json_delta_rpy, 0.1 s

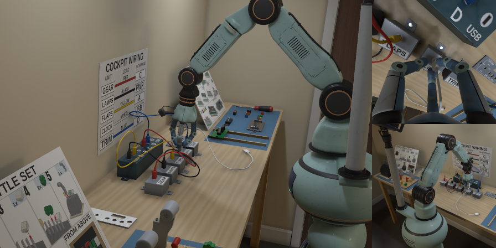R 516 -25 74, 8 1 -100, 10 -99 0, 17, tips 0 -22 146, 15 4 147, -12 0 144. Base. Camera 95 1558 636, 24 -93 -29, -96 -27 7

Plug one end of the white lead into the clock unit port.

{"arm": {"position": {"x": -1.0, "y": -0.4, "z": -1.0}, "rotation": {"roll": 0.3, "pitch": 0.0, "yaw": 0.0}, "grip": 0.01}}
